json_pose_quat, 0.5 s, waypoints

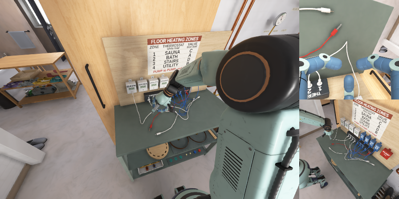R 459 30 210, 14 40 -90, 30 85 43, 28, tips 0 -22 133, 19 11 133, -19 11 133. Base. Camera 52 186 685, 72 -21 -66, -28 -96 0
{"arm": {"position": [0.459, 0.030, 0.210], "rotation": [0.037, 0.166, 0.961, 0.216], "gripper": 0.028, "thumb": [0.000, -0.022, 0.133], "index": [0.019, 0.011, 0.133], "middle": [-0.019, 0.011, 0.133]}, "base": [0.000, 0.000, 0.000]}

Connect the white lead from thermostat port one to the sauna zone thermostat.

{"arm": {"position": [0.405, -0.003, 0.036], "rotation": [-0.011, -0.033, 0.973, 0.227], "middle": [-0.020, 0.011, 0.133]}}
